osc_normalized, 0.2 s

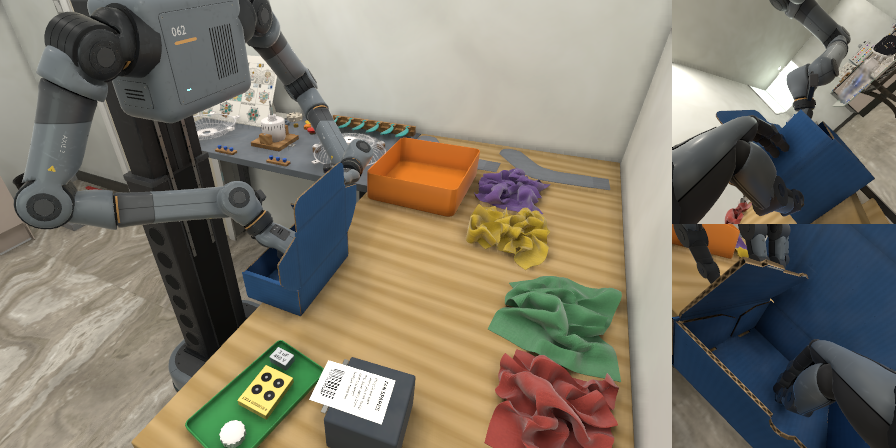R 367 -97 19, 3 2 -100, 98 19 4, 0, tips 16 43 122, 24 51 125, 6 49 124, -13 52 121. L 379 48 95, 18 -67 -72, -3 72 -69, 58, tips 16 -9 123, 27 -82 125, 6 -85 125, -16 -85 121. Base. Camera 828 -689 639, -42 72 -55, 88 48 -4

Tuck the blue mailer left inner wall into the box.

[0.000, 0.000, 0.000, 0.000, 0.000, 0.000, 1.00, 0.000, 0.000, 0.000, 0.000, 0.000, 0.000, 0.000, 0.000, 0.000, 0.000, 0.000, 0.000, 0.006, -0.100, -0.041, 0.067, -0.001, 0.000, -0.24, 0.000, 0.000, 0.000, 0.000, 0.000, 0.000, 0.000, 0.000, 0.000, -0.002, 0.007, 0.000, 0.000, 0.000, 0.000]
